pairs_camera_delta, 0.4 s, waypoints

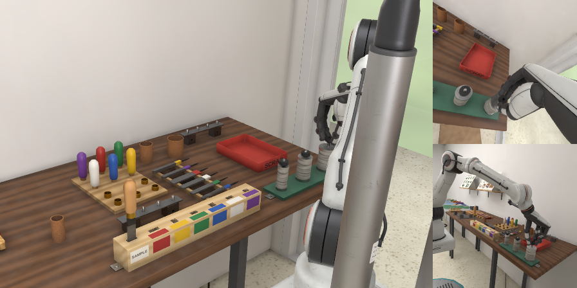R 349 -22 1541, -5 91 41, -46 -38 80, 18, tips 21 47 177, 34 85 178, 9 88 178, -14 57 85, -30 57 77. Base. Camera 1512, 4 -91 -40

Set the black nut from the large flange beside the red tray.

position x=-15 y=-31 z=+13 rotation rx=+0.0 ry=+0.0 rz=-0.1 grip=-15 thumb thumb_x=+1 thumb_y=+13 thumb_z=-4 index index_x=-1 index_y=-5 index_z=-2 middle middle_x=+0 middle_y=-7 middle_z=-3 ring ring_x=-1 ring_y=+1 ring_z=-4 little little_x=+0 little_y=+2 little_z=-4 | base forward=+0 left=+0 turn_left=+0.0
